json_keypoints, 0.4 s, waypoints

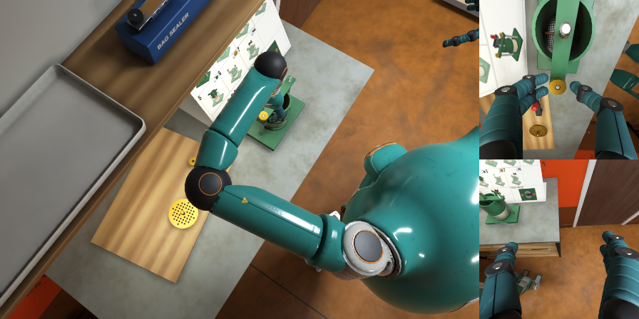R 320 -375 313, 66 25 -71, 34 -94 0, 126, tips 0 -75 146, 12 74 147, -12 74 147. L 461 143 161, -1 1 -100, -91 -42 1, 33, tips 0 25 146, 12 -24 147, -12 -25 146. Base. Camera 159 435 1048, 25 -17 -95, -58 -81 -1
{"right": {"points": [239.9, -404.5, 397.7, 294.4, -306.2, 313.4, 344.8, -443.4, 312.7], "thumb": [0.0, -74.9, 145.6], "index": [11.5, 73.7, 146.7], "middle": [-11.5, 73.7, 146.7]}, "left": {"points": [463.2, 142.1, 280.6, 437.4, 132.0, 160.9, 485.5, 154.3, 160.4], "thumb": [0.0, 25.5, 145.8], "index": [11.5, -24.5, 146.6], "middle": [-11.5, -24.8, 146.5]}, "base": [0.0, 0.0, 0.000]}

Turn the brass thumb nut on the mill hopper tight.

{"right": {"points": [239.9, -404.7, 397.2, 294.2, -306.5, 312.8, 344.7, -443.6, 312.1], "index": [11.5, 73.6, 146.8], "middle": [-11.5, 73.6, 146.8]}, "left": {"points": [465.7, 141.9, 281.2, 459.5, 116.9, 161.1, 468.1, 168.8, 161.4], "thumb": [0.0, 24.8, 145.8], "index": [11.5, -24.6, 146.5], "middle": [-11.5, -25.1, 146.4]}}
